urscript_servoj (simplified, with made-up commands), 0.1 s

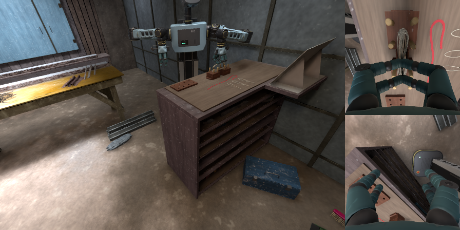R joints 108 61 -98 122 -78 93 60, 398 -215 1028, 0 0 -100, -100 0 0, 89, tips 18 -53 131, 19 53 131, -19 53 131, -19 -53 131. L joints 69 61 -63 122 -94 103 93, 401 228 985, 0 0 -100, 82 57 0, 0, tips 19 3 110, 19 -6 110, -19 -4 110, -19 5 110. Torso joints 696. Base. Camera 1682 -66 1403, -82 -8 -57, -4 100 -8
right: servoj([1.8905, 1.0726, -1.7051, 2.1213, -1.3660, 1.6168, 1.0390])
right: rq_move(51)
right: set_thumb([0.018, -0.053, 0.131])
right: set_index([0.019, 0.053, 0.131])
right: set_middle([-0.019, 0.053, 0.131])
right: set_ring([-0.019, -0.053, 0.131])
left: servoj([1.2045, 1.0729, -1.0941, 2.1369, -1.6375, 1.7906, 1.6277])
left: rq_move(255)
left: set_thumb([0.019, 0.003, 0.110])
left: set_index([0.019, -0.006, 0.110])
left: set_middle([-0.019, -0.004, 0.110])
left: set_ring([-0.019, 0.005, 0.110])
set_torso([0.696])
set_base([0.000, 0.000, 0.0000])

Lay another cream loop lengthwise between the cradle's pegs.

left: servoj([1.1947, 1.0744, -1.0994, 2.1362, -1.6465, 1.7794, 1.6234])
left: set_thumb([0.019, -0.012, 0.095])
left: set_index([0.019, 0.015, 0.087])
left: set_middle([-0.019, 0.017, 0.087])
left: set_ring([-0.019, -0.016, 0.087])
set_base([0.000, 0.000, -0.0001])
